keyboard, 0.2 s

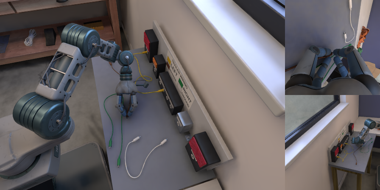R -74 726 365, 3 63 -78, -69 -55 -47, 18, tips 0 -19 157, 16 0 156, 0 18 156, -19 0 157. Base. Camera 1556, 0 84 54, 100 0 0

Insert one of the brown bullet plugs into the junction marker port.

> a11 r2 s3 x1
